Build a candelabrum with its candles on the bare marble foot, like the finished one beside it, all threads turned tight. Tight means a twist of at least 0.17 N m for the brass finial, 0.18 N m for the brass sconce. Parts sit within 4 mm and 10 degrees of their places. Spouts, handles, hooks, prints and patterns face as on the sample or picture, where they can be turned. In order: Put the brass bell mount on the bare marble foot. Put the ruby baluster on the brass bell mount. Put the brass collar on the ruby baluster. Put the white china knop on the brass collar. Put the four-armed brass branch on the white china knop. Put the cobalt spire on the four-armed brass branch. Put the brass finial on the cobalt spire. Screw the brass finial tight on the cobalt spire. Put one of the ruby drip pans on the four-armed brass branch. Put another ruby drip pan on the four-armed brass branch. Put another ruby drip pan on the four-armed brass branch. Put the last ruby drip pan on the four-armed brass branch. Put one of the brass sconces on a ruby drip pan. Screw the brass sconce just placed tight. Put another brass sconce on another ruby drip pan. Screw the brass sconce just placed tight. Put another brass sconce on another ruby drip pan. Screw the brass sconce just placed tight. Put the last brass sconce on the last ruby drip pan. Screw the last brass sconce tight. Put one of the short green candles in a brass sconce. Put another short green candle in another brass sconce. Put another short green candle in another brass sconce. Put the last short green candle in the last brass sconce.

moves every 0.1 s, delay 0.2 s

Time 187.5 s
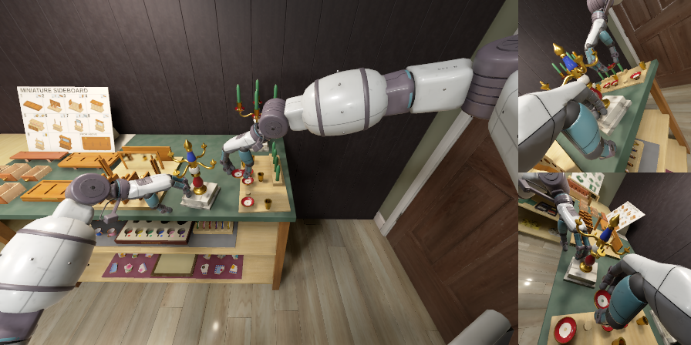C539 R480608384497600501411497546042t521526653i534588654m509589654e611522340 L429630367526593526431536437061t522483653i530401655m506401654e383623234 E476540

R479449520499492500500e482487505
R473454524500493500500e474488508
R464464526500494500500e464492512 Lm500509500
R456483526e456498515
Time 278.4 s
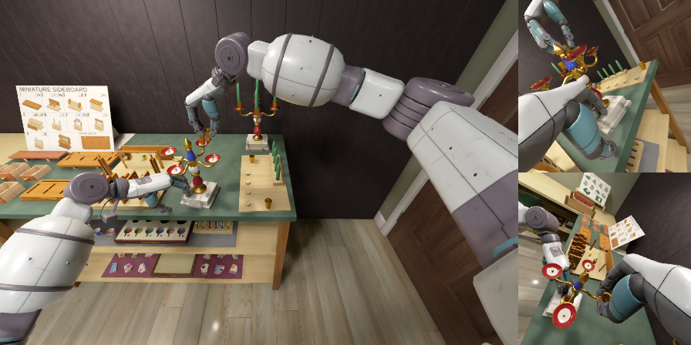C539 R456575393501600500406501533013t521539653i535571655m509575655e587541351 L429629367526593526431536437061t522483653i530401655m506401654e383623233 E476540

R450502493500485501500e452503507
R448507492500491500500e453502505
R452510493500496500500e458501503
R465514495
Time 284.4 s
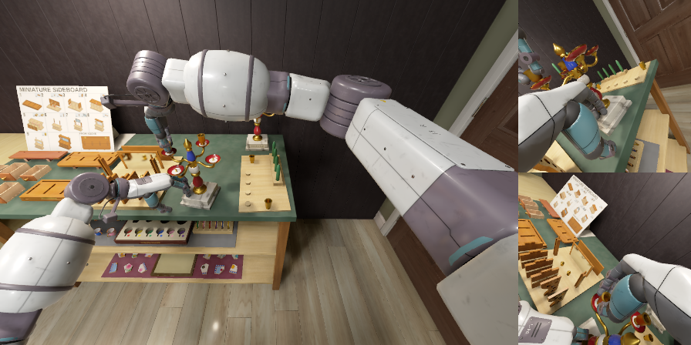C539 R424584386499600499465500594013t521540653i534572655m509576655e552540354 L429629367526593526431536437061t522483653i530401655m506401654e383623233 E476540

R498503500499556498500t502510497i499493498m500493497e440476488
R498503500499555498500e440457483
R498502500500548498500e448454481
R498502500500537498500e457463482
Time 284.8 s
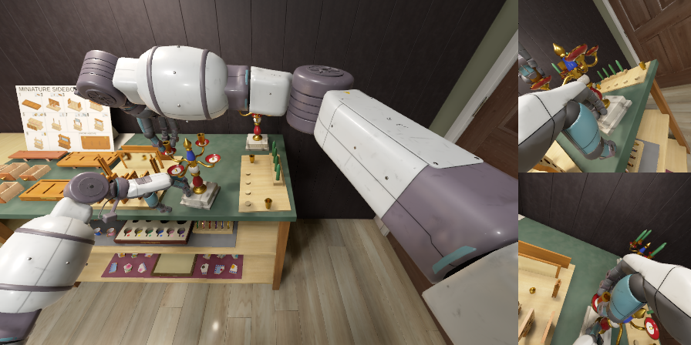C539 R424583386498600499540501592013t521540653i534572655m509576655e531535352 L429629367526593526431536437061t522483653i530401655m506402654e383623233 E476540

R498502500499522498500
R498502501499509499500e488492494
Rm499491497 Lm500509500
R499502500
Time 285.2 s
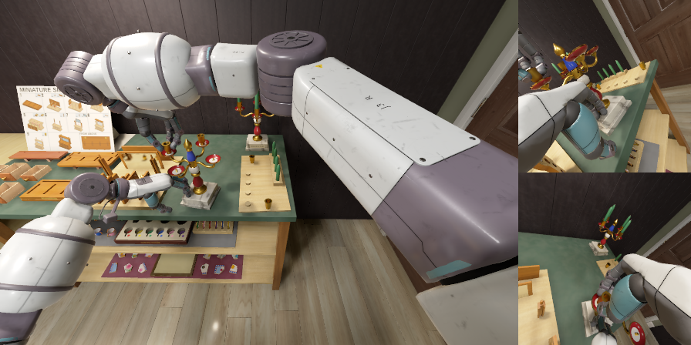C539 R424584387500600500576500565014t521540653i535572655m510577655e515522346 L429630367526593526431536437061t522483653i530401655m506401655e383623233 E476540

hold
Rt501506499i499496499m500496499
R498503501t500501500i500499500m501500500e497495499 Lm500508501
R498503501499495500500t500499500i500501500m500501500e502487498
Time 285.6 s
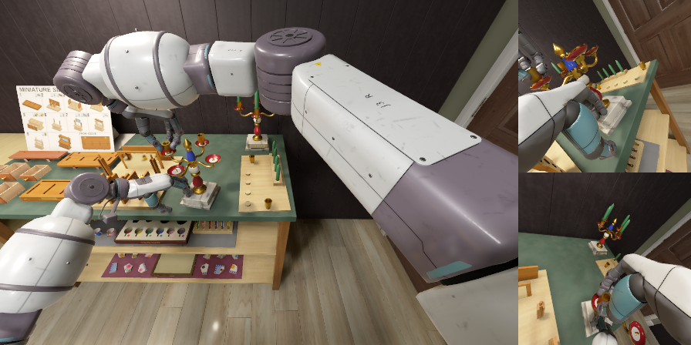C539 R424584386500600501576500565013t522540653i535572655m509576655e514521345 L429629367526593526431536437061t522483653i530401655m506402654e383623233 E476540

R498503501499485500500e512483501
R499502501499471500500t500499500i500501500m500501500
R500503501499459500500t500498500e541488510
R500503501499451500500t500496500i499503499m500503499e550497513
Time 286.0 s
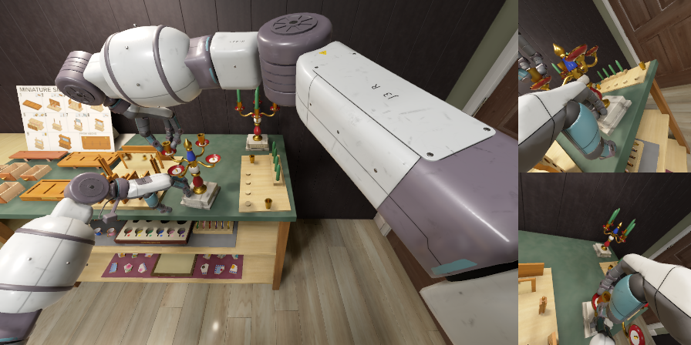C539 R424584387500600500567500574017t522539653i535574656m509578655e516517345 L429630367526593526431536437061t522483653i530401655m506401655e383623234 E476540

R500501501500449501500t500498500m500504499
R500501502500448501500i499503499
R501501502499448501500t500501500m500501500e557508509
R501502503499449501500i500503500m500498500
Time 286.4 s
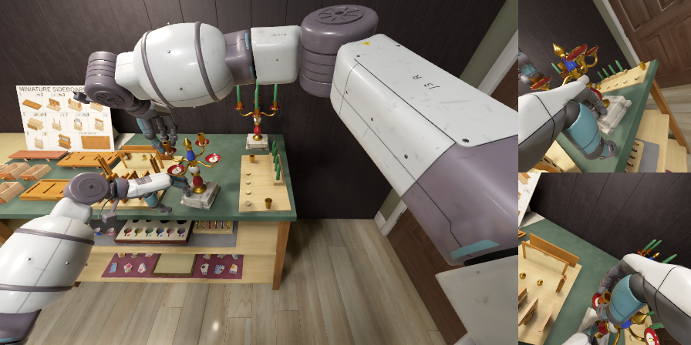C539 R424583386501600500506500600023t521536653i534577655m510582654e534514349 L429629367526593526431536437061t522483653i530401655m506401655e383623233 E476540

R501501503499452501500e544513505
R500501503499454502500
R500500504499458502500
R500504504499461501500e517520503 Lm500508500
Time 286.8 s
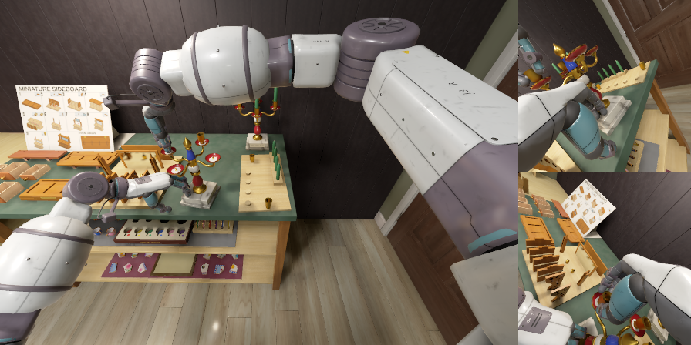C539 R424583386502600501441501581023t521537653i534580655m510580654e553518352 L429629367526593526431536437061t522483653i530401655m506401655e382623233 E476540

R499502504499463501500e511518502
R499502504499463501500
R500503504498463500500i499499500m499500500
R499501504498462500500e486544503
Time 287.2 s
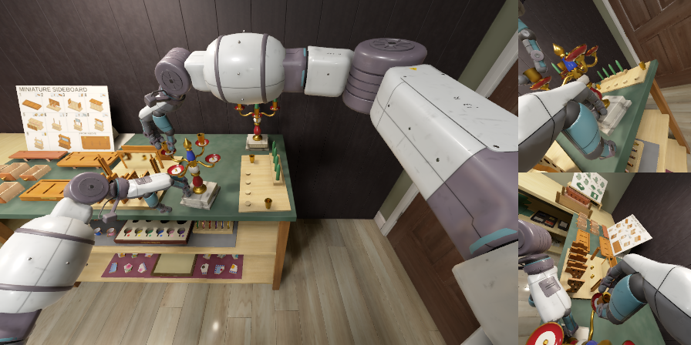C539 R424583386501600501408500538023t521537653i534580655m510580654e560525353 L429629367526593526431536437061t522483653i530401655m506401654e383623233 E476540

R499502504499460500500e473558502
R499504504499459500500t500502500i500497500m500498500e462558499
R499504503498463500500t500505500i500494500m500495500e460536497
R499503502498470499500
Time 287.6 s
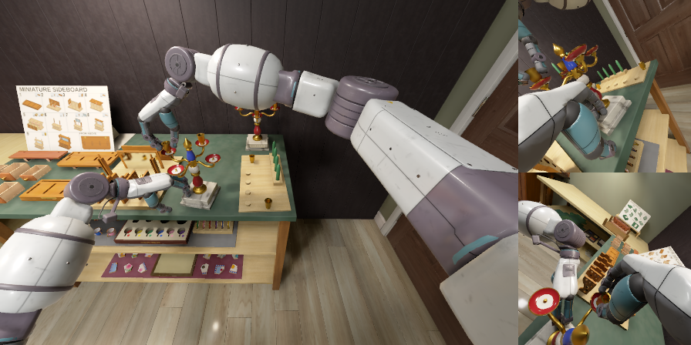C539 R424583386500600501401500485022t521537653i533579655m509580654e555541355 L429629367525593526431536437061t522483653i530401655m506401654e383623233 E476540

R499502502499483499500t500499500i500499500m500495500
R499502502499496499500t500507498i499496498m500498499
R500502502499511499500t501519494i499491497m500494497
R500502502500523499500t501520494i499490497
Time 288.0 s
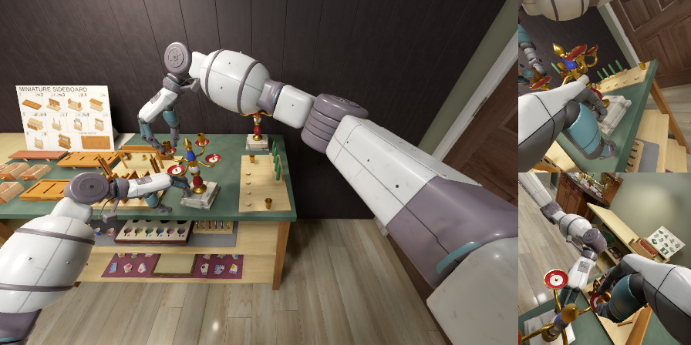C539 R425584386499600500412500452017t522538654i534576655m509575655e543550354 L429629367526593526431536437061t522483653i530401655m506401654e383623233 E476540

R500501501500534500500i499491497m500494497e533494503
R499501501500540500500t503519494i498490497m499491496 Lm500508501
R499501501500542501500t503521493i498489496
R498501501500541501500t504522492m499490495 L500516500
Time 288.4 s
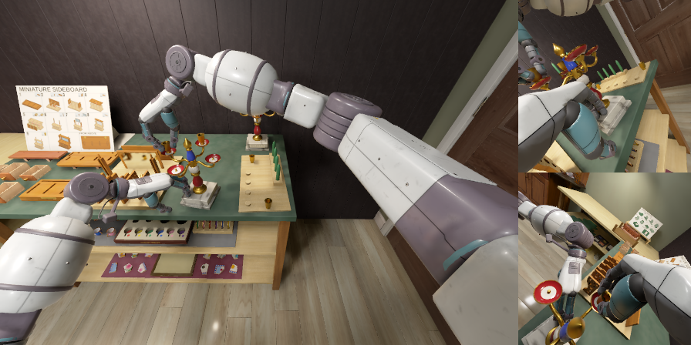C539 R425584386501600500401501485013t520541653i534574654m509576654e550550354 L429629367526593526431536437061t522483653i530401655m506401654e383623233 E476540

R498501501500540501500t504522493m500491496
R498501501500541500500t504521493
R498501501500542500500
R497501501500544500500t504520493
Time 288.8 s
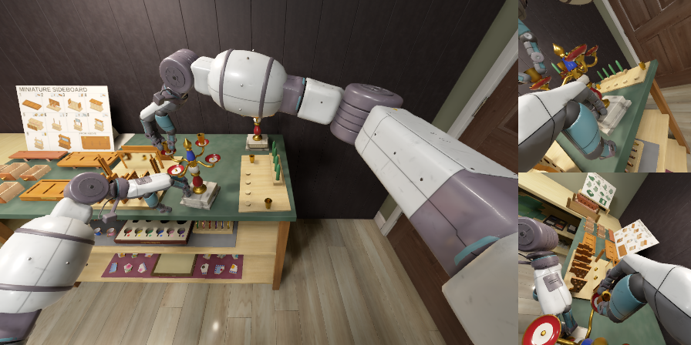C539 R425584386500600500409500541012t521541653i534574654m509575654e559545354 L429629367526593526431536437061t522483653i530401655m506401654e383623233 E476540

R497501501500546499500i497490497 Lm501509502
R497501502500549499500t504519494
R497502502500551499500m499492497e457491498
R497502502500552499500
